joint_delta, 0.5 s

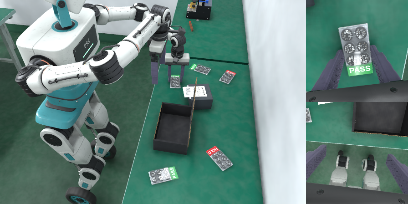R joints 111 3 -90 76 110 -96 74, 438 45 288, 0 0 -100, 0 -100 0, 128. L joints 64 54 -75 93 75 -85 -40, 476 317 18, 0 0 -100, -98 -21 0, 55. Torso joints 369. Base. Camera 628 -815 1004, -17 67 -72, 97 24 0

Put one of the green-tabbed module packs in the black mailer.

R498537508523495489451500 L515509511521508477511490 B500500500
